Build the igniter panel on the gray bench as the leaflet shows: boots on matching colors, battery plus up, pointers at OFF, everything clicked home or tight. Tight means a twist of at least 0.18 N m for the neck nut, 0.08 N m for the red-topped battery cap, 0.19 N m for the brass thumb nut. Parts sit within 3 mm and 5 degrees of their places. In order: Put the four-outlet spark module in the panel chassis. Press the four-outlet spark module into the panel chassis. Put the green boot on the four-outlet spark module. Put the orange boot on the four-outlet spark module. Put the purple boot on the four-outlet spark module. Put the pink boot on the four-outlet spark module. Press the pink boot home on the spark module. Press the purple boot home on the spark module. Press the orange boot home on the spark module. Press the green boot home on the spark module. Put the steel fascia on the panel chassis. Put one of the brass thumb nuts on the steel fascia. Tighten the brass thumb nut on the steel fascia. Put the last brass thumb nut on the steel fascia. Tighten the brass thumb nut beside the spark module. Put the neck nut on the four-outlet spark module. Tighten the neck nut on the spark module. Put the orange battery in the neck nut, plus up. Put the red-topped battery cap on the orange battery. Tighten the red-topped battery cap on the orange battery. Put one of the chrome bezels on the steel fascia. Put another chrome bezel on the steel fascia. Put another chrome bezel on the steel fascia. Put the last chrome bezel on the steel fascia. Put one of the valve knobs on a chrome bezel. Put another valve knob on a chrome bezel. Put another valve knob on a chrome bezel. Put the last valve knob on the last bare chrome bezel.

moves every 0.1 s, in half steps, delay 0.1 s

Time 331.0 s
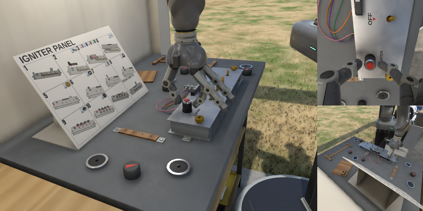C526 R515581425500600500591500459035t500469676i530625656m500528678r470625657e572434448

R500500500501434498500
R501500498500464500500
hold
R502500501498500499500
R499500502
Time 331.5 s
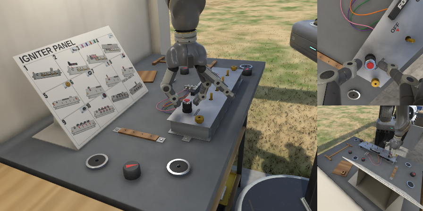C526 R515581425500600500599500510035t500469676i530625656m500528678r470625657e571435453

hold
Rt500505500m500496500
R502500501t500511500m500489500e498502506
R502500501502502501500t500506498i500498502m500492498r500498502e499502510
R502500501500504500500t500503500i500499500m500498500r500500499e499502510
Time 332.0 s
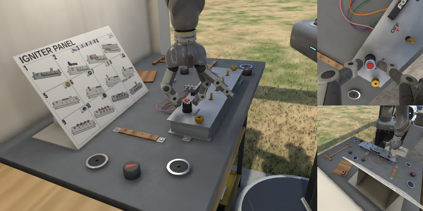C526 R515581425500600500600500510028t500473676i530625656m500525678r470625657e570435454

R502500501500504500500t500506498i500498501m500492497r500499501e500502508
R500500500500508500500t500514495i500494505m500481493r500496503
R500500500500516500500t500522492i500494505m500470487r500494505
R500498500500536500500t500522491i500492506m500470486r500492506
R500498500500556500500i500492506r500493505
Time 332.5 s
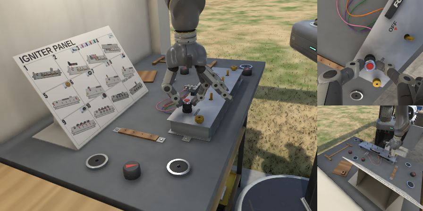C526 R515582426500600500600500502021t500476676i530620661m500521677r470618663e570436455

R502498501500580500500i500492505r500495503
R502498501500598500500i500492505r500499501
R500498500500606500500i500492505
R500498500500606500500i500492505r500503498
R500498500500606500500
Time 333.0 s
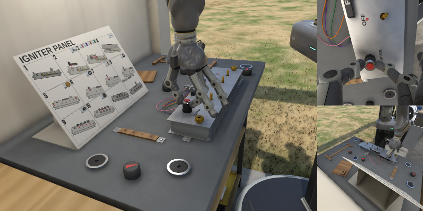C526 R515582426500600500571500430021t500477675i530608669m500521677r470606671e571434448

R500498500500606500500i500493504
R500498500500608500500t500520492i500493504
R500498500500608500500i500493504
R500498500500606500500e509498457
R502498501502604501500
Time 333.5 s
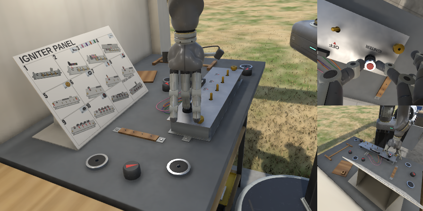C526 R515582425500600499475499403021t500477675i530598675m500521677r470606672e573433439

R502498501502606499500
R499498502500606500500
R499498502500606500500
R502498501500606500500
R502498501500606500500
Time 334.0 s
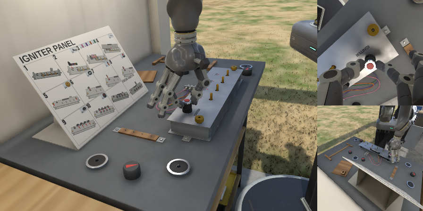C526 R515582425500600500404500472021t500477675i530595676m500521677r470606672e575434428

R501498502500606500500
R502498501500606500500
R502498501500606500500
R501498502500606500500
R502498501500606500500
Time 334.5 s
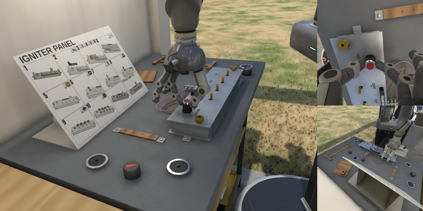C526 R515582425500600500427500569021t500477675i530595676m500521677r470606672e577436418

R502498501501606498500
R502498501501602498500e510518447
R502498501500588500500
R502498501502568501500
R502498501500536500500
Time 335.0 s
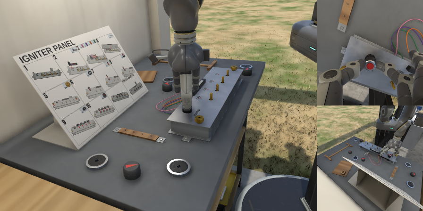C526 R515582425500600500516500599021t500477675i530595676m500521677r470606672e579440406

R502498501500510500500
hold
hold
Rt500515494i500499500m500477491r500502499
R502498501500496500500t500505498m500492497r500501500
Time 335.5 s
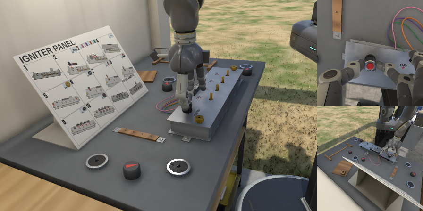C526 R515582425500600500532500595021t500477675i530595676m500521677r470606672e579441403

R502498501500492500500t500499500i500501500m500501500
R502498501500486500500t500498500i500501500m500502500
R502498501500466500500t500497500m500503500
R502498501500444500500t500496500m500504500
R499500502500420500500t500495500i500514492m500505500r500509494
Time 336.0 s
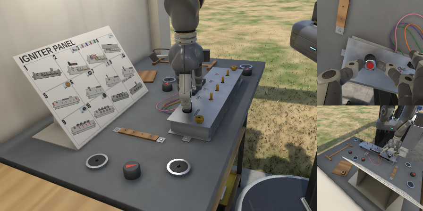C526 R515582425500600500512500599027t500474676i530596676m500524678r470605672e579440405

R499500502500400500500i500520488r500507495
R498498499498394499500t500498500i500520487r500513490
R500498500498394499500i500516489r500508494
R500500500500392500500i500511492r500508494
R500500500500392500500i500507494
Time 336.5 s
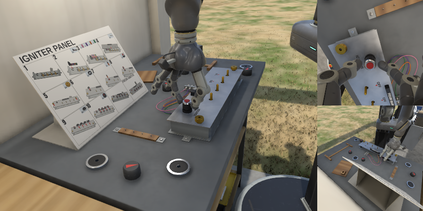C526 R515582426500600500425500566036t500470676i530620661m500528678r470614666e577436417

R500498500500394500500r500505496
R500500500500394500500i500502498r500505495
R500500500500394500500i500505496r500505495
R499500502501394498500r500505496
R501500502501394498500i500503497
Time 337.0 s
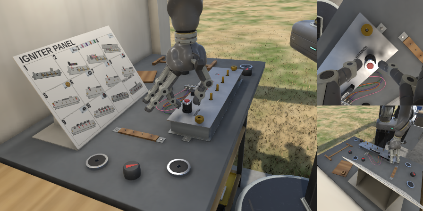C526 R515582425500600500405500468036t500470676i530623659m500529678r470618663e575434428

R500500500498394499500e494498532
R500500500498394499500r500505496
R500500500500394500500
R500500500500394500500
R502500501500394500500
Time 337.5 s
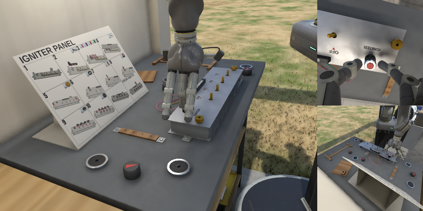C526 R515582425500600500479500402036t500470676i530624657m500529678r470624658e573433438

R500500500500394500500
R500500500500394500500
R500500500500394500500
R500500500500394500500
R500500500500394500500
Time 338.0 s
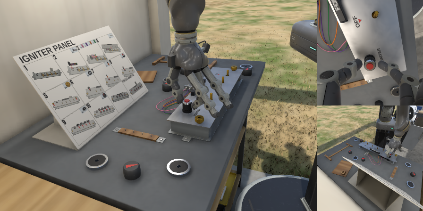C526 R515582425500600500574500433036t500470676i530625657m500529678r470625657e571434448

R500500500500396500500
R499500502500412500500e495506524
R499500502500434500500
R500498500500464500500
hold
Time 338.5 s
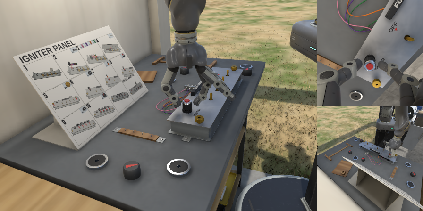C526 R515582426500600500600500508036t500470676i530625657m500529678r470625657e570436456

R500500500500500500500
hold
Rt500504500m500497500
R500500500t500511500m500489500
Rt500505499i500499501m500493499r500498501
R500500500500504500500t500502500i500501500m500499500r500499500
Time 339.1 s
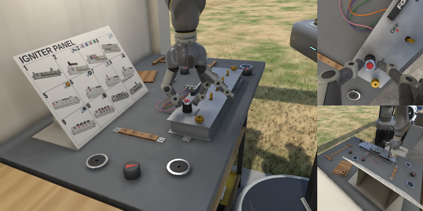C526 R515582426500600500600500509025t500474676i530625657m500523678r470625657e570436456

R500500500500506500500t500504498i500500501m500494498
R500500500500508500500t500513496i500495504m500482494r500497503
R500500500500514500500t500520493i500492506m500471488r500496504
R500500500500534500500t500521492i500492506m500469486r500492506
R501500498500558500500i500492506r500492506
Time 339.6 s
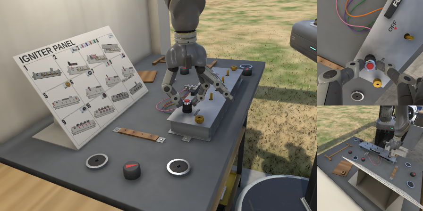C526 R515582426500600500600500498021t500477675i530619661m500521677r470621660e570436456

R501500498500582500500i500492506r500492506
R500500500500598500500i500492505r500492505
R500500500500604500500i500492505r500492505
R500500500500606500500i500492505r500492505
R500500500500606500500i500492505r500492504
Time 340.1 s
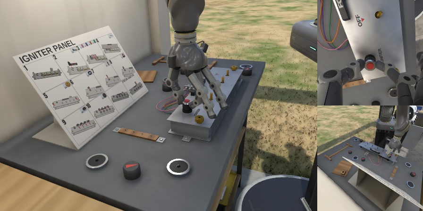C526 R515582425500600500563500422021t500477675i530607669m500521677r470608669e571435449

R500500500500606500500i500492505r500492504
R500498500500606500500i500491504r500493504e508496459
R500498500500606500500
R500500500500606500500i500495502r500496503
R500500500500606500500r500495502
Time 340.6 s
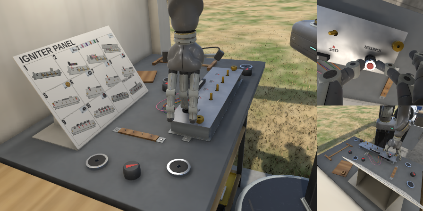C526 R515582425500600500465500406021t500477675i530595676m500521677r470599674e573434438

R500500500500606500500
R500500500500606500500
R500500500500606500500
R500500500500606500500
R500498500500606500500
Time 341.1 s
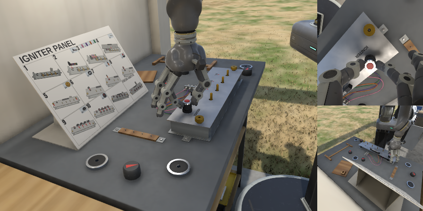C526 R515582425500600500402500482021t500477675i530594676m500521677r470594676e574434429

R500498500500606500500
R500500500502606501500
R500500500502606501500
R500500500500606500500e510512453
R500500500500606500500
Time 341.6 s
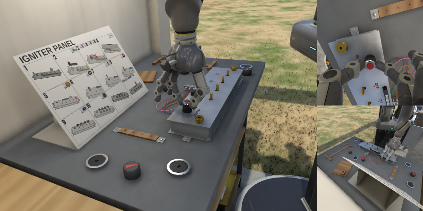C526 R515582425500600500435500576021t500477675i530594676m500521677r470594676e576436418

R502498501500606500500
R502498501500602500500
R500500500500588500500
R500500500500568500500
R500498500500536500500
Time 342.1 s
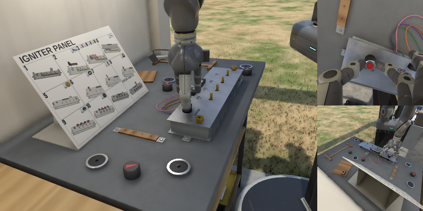C526 R515582425500600500522500598021t500477675i530594676m500521677r470594676e578440406

R500498500500510500500
hold
hold
Rt500510496m500484494
R502498501500498500500t500499500m500499500
R502498501500494500500t500498500m500501500
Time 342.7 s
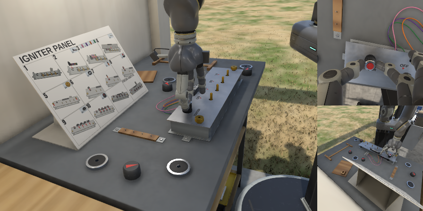C526 R515582425500600500532500595022t500476675i530594676m500521677r470594676e579441404

R500500500500486500500t500498500m500502500
R500500500500466500500t500497500m500503500
R500500500500444500500t500496500i500502499m500504500r500502499
R500500500500420500500i500504498r500504498
R500500500500400500500i500513494r500512494
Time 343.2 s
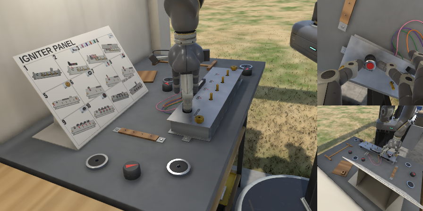C526 R515582425500600500498500600031t500472676i530595676m500526678r470595676e578439407

R499500502500394500500i500517491r500515492
R502500501500394500500t500499500i500516490m500501500r500520488
R502498501500392500500i500515489
R500498500500392500500t500499500i500513490m500501500r500511493
R500500500500394500500r500508494
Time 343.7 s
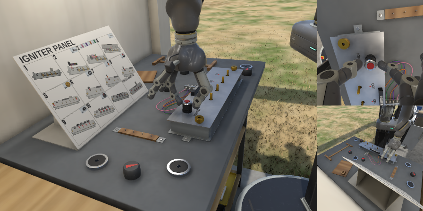C526 R515582425500600500413500549034t500470676i530616663m500528678r470617663e576435420

R500500500501394498500i500506495r500506495e492496533
R500500500499394498500
R500500500498394499500r500504496
R499500502500394500500
R499498502500394500500
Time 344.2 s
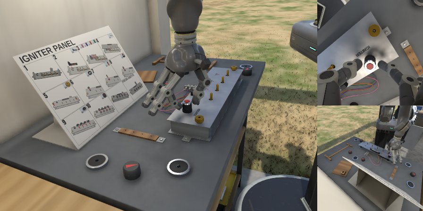C526 R515582425500600500414500450035t500470676i530624657m500528678r470621660e574434430

R500500500500394500500r500503497
R500500500500394500500
R502500501500394500500e493500529
R500500500500394500500r500503497
R500500500500394500500
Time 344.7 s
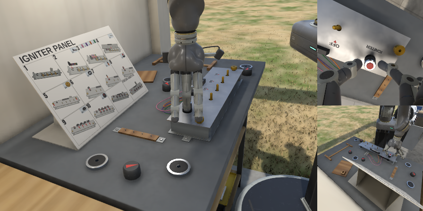C526 R515582425500600500500500400035t500470676i530624657m500528678r470620661e573434440

R499500502501394498500
R499500502501394498500r500503497
R500500500498394499500
R500500500498394499500r500503497
R500500500500396500500r500503497
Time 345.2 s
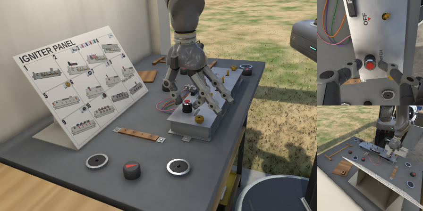C526 R515582425500600500586500449035t500470676i530625657m500528678r470618663e570435450

R500500500500412500500r500503497e497506522
R501500498500432500500
R500500500500464500500
R500500500500490500500
Rr500506495
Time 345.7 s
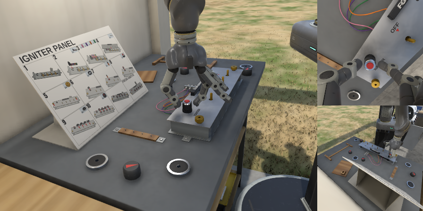C526 R515582425500600500600500510035t500470676i530625657m500528678r470616665e569437456

hold
Rt500504500m500496500r500509492
Rt500511500m500489500
Rt500505499i500498502m500492498r500505495
R500500500500504500500t500502500i500501500m500498500r500505495
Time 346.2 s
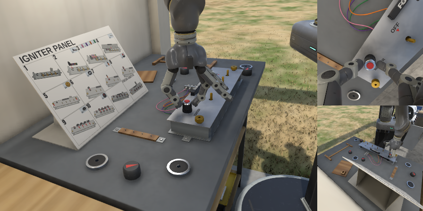C526 R515582425500600500600500509025t500475676i530624657m500523678r470620661e569437456

R500500500500506500500t500505498i500499501m500492497r500504497
R500500500500508500500t500513496i500494505m500480493r500501499
R500500500500512500500t500520492i500492507m500469486r500497503
R500500500500496500500t500520492i500492506m500469486r500492506
Rt500520492i500494504r500492506
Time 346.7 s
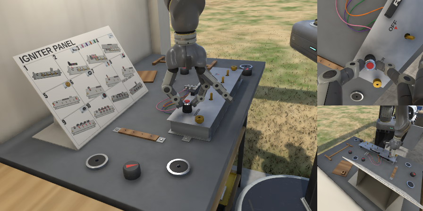C526 R515582425500600500600500503021t500476675i530616664m500521677r470619662e569436456

Ri500494504r500492506
Ri500492505r500492505
Ri500492505r500492505
R500500500500522500500t500518493i500492505m500472488r500492505
R500500500500564500500t500512496i500493504m500480493r500492505
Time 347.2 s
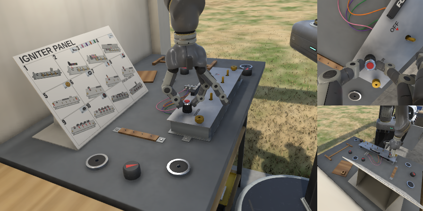C526 R515582425500600500600500505021t500476675i530605671m500521677r470606671e569437456

R500500500500596500500t500509497i500494503m500485495r500493504
R500500500500606500500t500512496i500497501m500481493r500496502
R500500500500606500500t500514495i500498501m500478491
R500502500500604500500t500516494i500497501m500475490r500499500
R500502500502604501500t500518493m500472488r500498500
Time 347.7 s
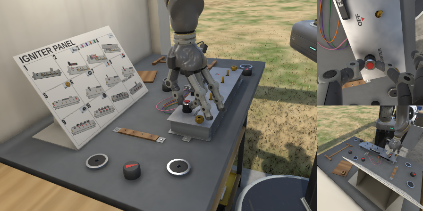C526 R515582425500600500564500423022t500476675i530599675m500521677r470599675e570435449

R500500500502606501500t500520492m500470486r500498501
R500500500500606500500i500498501r500497501
R502500501500606500500r500497501e508496461
R502500501500606500500
R501500498500604500500
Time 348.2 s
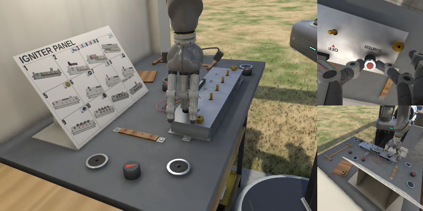C526 R515583425500600500467500406021t500476675i530595676m500521677r470595676e572434439

R501500498500604500500
R501500498502606501500
R501500498502606501500
R501500498500604500500
R501500498500594500500
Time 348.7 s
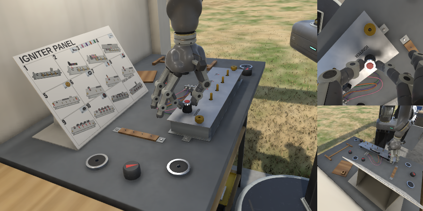C526 R515583426500600500402500480021t500476675i530595677m500521677r470594676e574434429

R501500498500570500500
R501500498500552500500
R501500498500548500500
R501500498500548500500
R500500500500496500500
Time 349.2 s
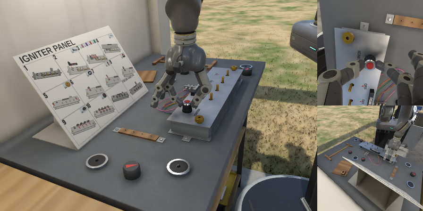C526 R515583426500600500409500541021t500476675i530595677m500521677r470594676e575435422

hold
hold
hold
hold
R499500498500518500500
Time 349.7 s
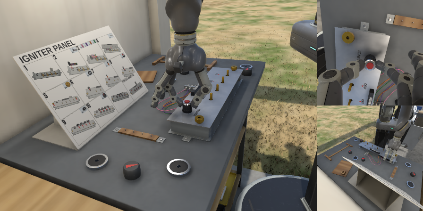C526 R515583426500600500407500536021t500476675i530595677m500521677r470594676e575435423

R499502496500536500500
R499502496500542500500
R499500496500544500500
R499500498500542500500
R502500501500536500500
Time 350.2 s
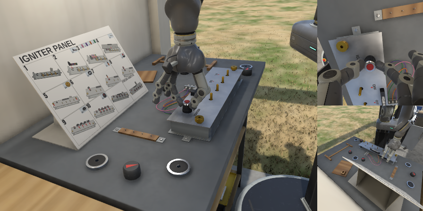C526 R515583425500600500424500565020t500477675i530595677m500521677r470594676e576436419

R502500501500522500500
hold
hold
R502500501500500500500
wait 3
R500500500
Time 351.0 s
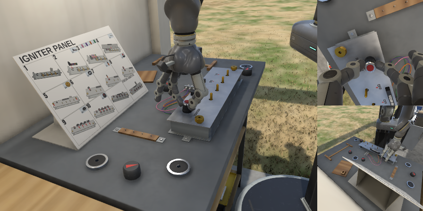C526 R514583425500600500433500574020t500477675i530595677m500521677r470594676e576436417

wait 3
Rt500518493m500472488
Rt500509497m500486495
Rt500499500m500499500
Rt500498500m500501500
Rt500497500m500502500
Rt500497500m500503500
Rt500496500m500503500
Rt500498500
Rt500498500i500511494m500503500r500511494
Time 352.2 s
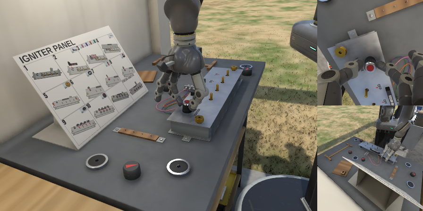C526 R515583425500600500433500574028t500473675i530595677m500525678r470594676e576436417

Rt500498500i500517491r500520489
Ri500517490r500520489
Ri500516489m500501500r500515490
Ri500513490r500512491
Ri500511491r500509493
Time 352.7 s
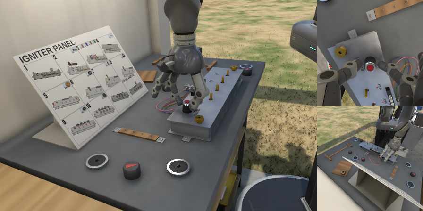C526 R515583425500600500433500575034t500470675i530613666m500528678r470615665e576436417

Ri500507494r500507495
hold
hold
Rt500497500m500503500r500501499
Rr500502498
R502498501
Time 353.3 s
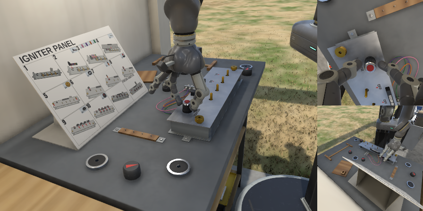C526 R514583425500600500433500574037t500469675i530624657m500529678r470623659e576436417

R503496503
R503488503r500503497
R501472502
R502460501
R502474499
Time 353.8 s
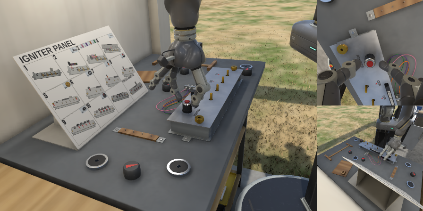C526 R515578425500600500433500575040t500467675i530624657m500531678r470623659e578435418

hold
Ri500501500
hold
Rt500499501m500501501
Rt500490504m500510503
